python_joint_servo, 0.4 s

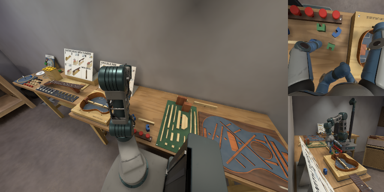R joints 48 22 3 119 -17 67 -15, 306 -353 112, 5 21 -98, 77 -63 -10, 80, tips 0 -68 158, 126 0 136, 0 31 157, 23 0 98. Torso joints 577. Base. Head -69 43. Camera -31 86 694, 26 -68 -68, -94 -35 0
arm.servo_j([0.841, 0.389, 0.054, 2.079, -0.297, 1.176, -0.267])
arm.gripper.move(0.080)
arm.move_thumb(0.000, -0.068, 0.158)
arm.move_index(0.126, 0.000, 0.136)
arm.move_middle(0.000, 0.031, 0.157)
arm.move_ring(0.023, 0.000, 0.098)
torso.move(0.577)
base.move(0.000, 0.000, 0.000)
head.move(-1.210, 0.752)

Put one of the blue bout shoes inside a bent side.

arm.servo_j([1.004, 0.392, 0.077, 2.167, -0.219, 1.155, -0.529])
head.move(-1.209, 0.752)
